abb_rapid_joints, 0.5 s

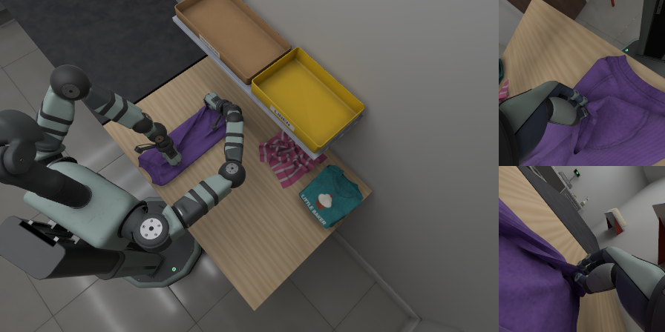R joints 83 25 85 60 27 -27 -112, 633 -24 847, 14 34 -93, 31 88 36, 0, tips 14 40 100, 19 51 105, 3 49 104, -11 45 102. L joints 136 -8 42 117 9 -18 -72, 332 -27 853, 9 36 -93, 24 90 37, 0, tips 10 -40 101, 19 -46 105, 2 -48 106, -11 -41 102. Torso joints 670. Base. Camera 115 -454 1963, 31 11 -95, 49 -87 6
T_ROB_R: MoveAbsJ [82.6,24.6,84.9,59.8,27.0,-27.4,-112.3], vmax, fine, tool0;
T_ROB_R: g_MoveTo 0.0;
T_ROB_R: Set_thumb [13.9,39.6,100.3];
T_ROB_R: Set_index [19.3,50.7,104.7];
T_ROB_R: Set_middle [3.0,49.2,103.9];
T_ROB_R: Set_ring [-10.6,45.4,102.1];
T_ROB_L: MoveAbsJ [136.1,-8.4,41.7,117.0,8.6,-17.6,-72.0], vmax, fine, tool0;
T_ROB_L: g_MoveTo 0.0;
T_ROB_L: Set_thumb [9.6,-40.2,101.4];
T_ROB_L: Set_index [18.9,-45.5,105.0];
T_ROB_L: Set_middle [2.1,-48.3,106.0];
T_ROB_L: Set_ring [-10.7,-40.9,101.7];
Set_torso [670.2];
Set_base [0.0,0.0,0.0];

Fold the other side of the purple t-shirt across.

T_ROB_R: MoveAbsJ [82.1,24.9,85.1,60.1,26.4,-27.2,-112.5], vmax, fine, tool0;
T_ROB_R: g_MoveTo 0.4;
T_ROB_R: Set_thumb [15.8,55.8,91.1];
T_ROB_R: Set_index [16.9,35.1,98.4];
T_ROB_R: Set_middle [4.0,43.7,101.2];
T_ROB_R: Set_ring [-10.6,45.3,102.1];
T_ROB_L: MoveAbsJ [135.6,-9.0,41.6,116.7,8.7,-17.1,-71.8], vmax, fine, tool0;
T_ROB_L: Set_thumb [15.7,-61.3,89.2];
T_ROB_L: Set_index [16.3,-29.3,97.0];
T_ROB_L: Set_middle [4.1,-37.4,100.9];
T_ROB_L: Set_ring [-10.7,-40.8,101.6];
Set_base [0.0,0.2,0.0];
